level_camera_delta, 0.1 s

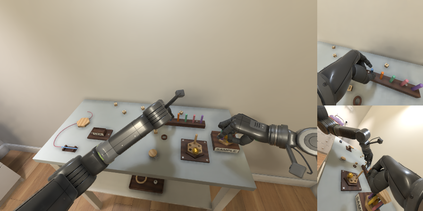R 206 407 311, -48 82 32, -69 -58 44, 0, tips 21 44 80, 17 46 124, 6 44 74, -9 33 67, -22 38 60. L 43 458 485, 48 81 32, 49 6 -87, 10, tips 15 -29 125, 15 -64 125, 6 -43 75, -10 -41 66, -21 -40 59. Base. Head 8 31. Camera 525, -1 64 77, 100 2 0

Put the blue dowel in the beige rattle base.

R500500500t500500500i500500500m500500501r499500500l500500500 L501502500500500500491t500493500i500505500m500500499r500500499l500500500 B500500500
